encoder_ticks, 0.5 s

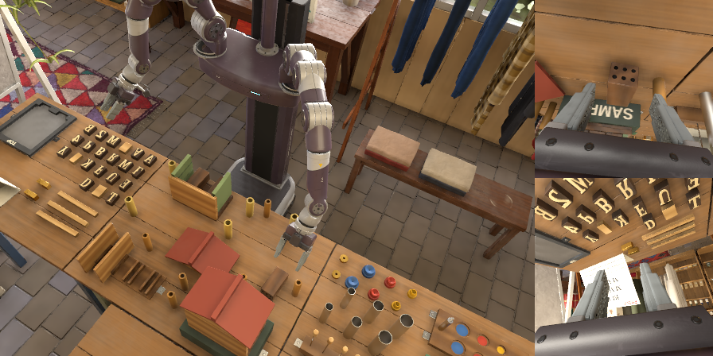R joints 26 21 40 111 -1 -36 0, 462 -379 231, 64 -30 -71, 43 90 0, 44. L joints 36 72 15 64 -91 -22 57, 578 456 82, 59 -5 -81, 8 100 0, 74. Torso joints 832. Base. Camera 1193 628 1352, -55 -25 -80, -49 87 6
2340,2283,2499,3312,2042,1635,2052,44,2454,2862,2213,2781,1010,1794,2694,74,832,0,0,2048

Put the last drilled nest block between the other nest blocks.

2339,2283,2499,3311,2043,1635,2052,44,2438,2967,2163,2700,981,1799,2741,74,832,0,0,2048
